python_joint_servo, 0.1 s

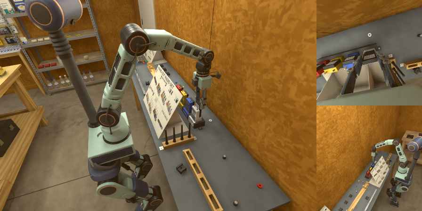R joints 16 24 22 97 -10 61 10, 522 10 1002, 0 0 -100, -2 -100 0, 50. Torso joints 330. Base. Camera 114 -658 1590, 18 77 -61, 95 -30 -9
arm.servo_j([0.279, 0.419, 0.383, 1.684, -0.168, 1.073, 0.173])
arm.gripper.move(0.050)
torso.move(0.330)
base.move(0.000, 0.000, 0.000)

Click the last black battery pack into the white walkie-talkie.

arm.servo_j([0.276, 0.435, 0.377, 1.704, -0.174, 1.038, 0.177])
arm.gripper.move(0.040)
